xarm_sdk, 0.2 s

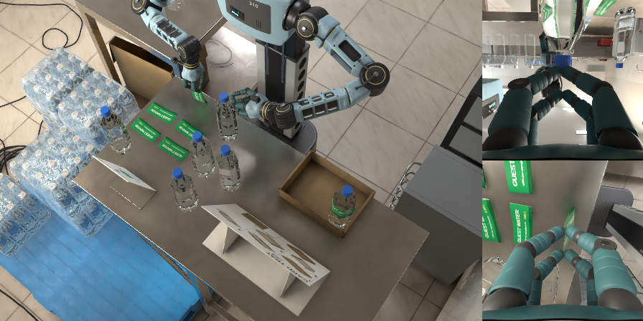R 329 -111 136, 6 1 -100, -99 -13 -6, 0, tips 19 -5 132, 19 10 133, -19 10 133, -19 -6 133. L 365 127 291, -1 -93 -37, 100 -1 -1, 0, tips 19 5 131, 19 -8 131, -19 -6 131, -19 7 131. Base. Camera 1164 836 1840, -35 -31 -88, -59 80 -5
right.set_servo_cartesian([328.9, -111.3, 135.8, -176.6, 0.0, -82.4])
right.set_gripper_position(0)
right.move_thumb(18.6, -4.6, 132.3)
right.move_index(18.6, 10.4, 133.4)
right.move_middle(-18.6, 9.5, 133.1)
right.move_ring(-18.6, -5.7, 133.3)
left.set_servo_cartesian([364.9, 127.1, 290.9, -179.0, 68.2, 90.1])
left.set_gripper_position(0)
left.move_thumb(18.8, 4.8, 130.9)
left.move_index(18.6, -7.7, 131.3)
left.move_middle(-18.6, -6.2, 130.8)
left.move_ring(-18.6, 6.6, 130.9)
base.move(0.0, 0.0, 0.0)

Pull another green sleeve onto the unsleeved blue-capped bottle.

right.set_servo_cartesian([332.6, -110.2, 141.3, -179.8, 0.1, -82.7])
right.move_thumb(18.7, 0.8, 130.1)
right.move_index(18.6, 0.2, 129.3)
right.move_middle(-18.6, -0.1, 129.2)
right.move_ring(-18.6, 3.4, 129.5)
left.set_servo_cartesian([364.6, 127.2, 290.9, -178.8, 68.2, 90.3])
left.move_thumb(18.9, 0.8, 129.9)
left.move_index(18.6, -2.1, 128.9)
left.move_middle(-18.6, -2.1, 129.2)
left.move_ring(-18.6, 2.4, 129.3)
